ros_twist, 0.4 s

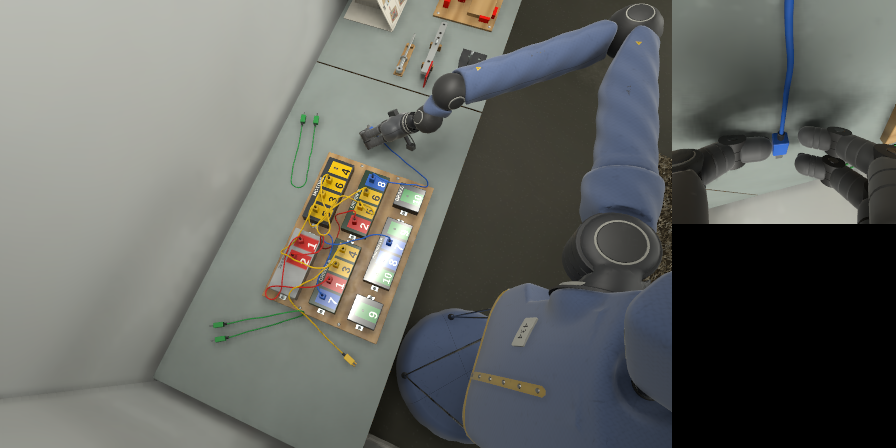R 655 -553 861, 62 -11 -78, 42 89 20, 23, tips 0 -24 159, 15 23 160, -15 22 160. Base. Camera 443 117 2005, 17 -28 -95, -92 -39 -5

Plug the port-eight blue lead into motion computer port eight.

twist: {linear: {x: 0.001, y: -0.001, z: 0.005}, angular: {x: 0.00, y: 0.00, z: 0.00}}
gripper: {position: 0.011}
thumb: {thumb_x: 0.000, thumb_y: 0.017, thumb_z: 0.000}
index: {index_x: 0.000, index_y: -0.018, index_z: 0.000}
middle: {middle_x: 0.000, middle_y: -0.020, middle_z: -0.001}
cmd_vel: {linear: {x: 0.000, y: 0.000}, angular: {z: 0.000}}
